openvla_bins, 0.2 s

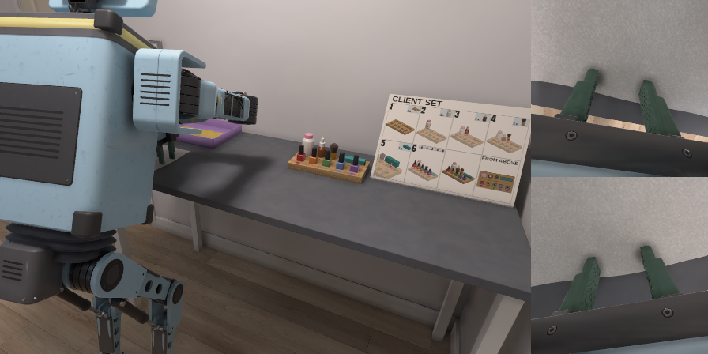R -376 -71 1239, -1 89 45, 43 -40 81, 46. L -567 -115 1321, -1 89 46, -44 41 -80, 46. Base. Camera 1314, 1 -89 -45

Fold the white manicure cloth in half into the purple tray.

128 128 128 128 129 128 107 128 128 128 128 128 128 107 128 128 128
